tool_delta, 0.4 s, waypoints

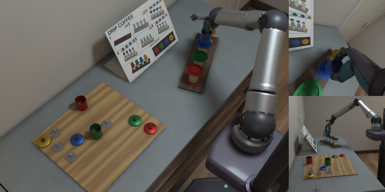R 325 1152 1276, 0 100 1, 9 -1 100, 47, tips 15 12 124, 23 74 126, 6 74 125, -10 43 56, -22 42 51. Base. Camera 2180, 0 80 60, 100 0 0

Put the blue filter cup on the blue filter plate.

R502500509501500499485t502516498i499493499m500492498r500500500l501500500 B500500500
